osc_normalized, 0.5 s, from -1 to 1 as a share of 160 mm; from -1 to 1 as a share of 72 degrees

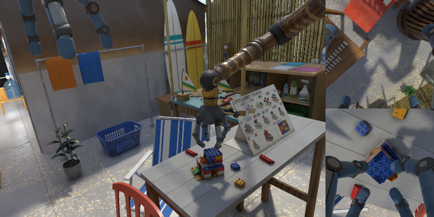R 516 -123 151, 0 0 -100, 42 91 0, 64, tips 0 -42 179, 42 0 179, 0 42 179, -42 0 179. L 368 478 634, 0 0 -100, 0 -100 0, 195, tips 0 110 179, 110 0 179, 0 -110 179, -110 0 179. Base. Camera -65 572 642, 75 -57 -33, -63 -77 -10

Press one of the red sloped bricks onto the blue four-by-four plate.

[0.000, 0.000, 0.000, 0.000, 0.000, 0.000, -1.00, 0.000, -0.388, -0.008, 0.587, 0.000, -0.133, 0.000, 0.391, -0.010, -0.593, 0.000, -0.137, 0.000, 0.000, 0.000, 0.000, 0.000, 0.000, -1.00, 0.000, 0.000, 0.000, 0.000, 0.000, 0.000, 0.000, 0.000, 0.000, 0.000, 0.000, 0.000, 0.000, 0.000, 0.000]
